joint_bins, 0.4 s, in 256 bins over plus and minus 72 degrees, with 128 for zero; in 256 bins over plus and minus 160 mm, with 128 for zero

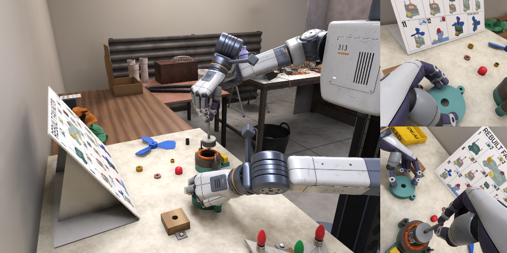R joints 64 32 -51 105 49 -88 36, 590 -100 177, 1 0 -100, 94 34 1, 0, tips 15 37 125, 16 56 126, 6 44 65, -10 41 59, -22 41 53. L joints 57 27 -59 65 95 -46 11, 669 47 42, -24 -66 -71, -94 33 1, 51, tips 15 -14 124, 24 -80 125, 7 -80 125, -10 -40 66, -21 -40 59. Torso joints 665. Base. Camera 942 578 462, -36 -85 -38, -92 40 -2

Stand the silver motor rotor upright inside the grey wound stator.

123 130 127 130 125 132 128 0 128 128 128 128 128 128 128 128 128 128 128 128 128 128 128 128 128 128 128 128 128 128 135 128 128 128 128 128 128 128 128 128 128 128 128 128 128 128 128 128 128 128
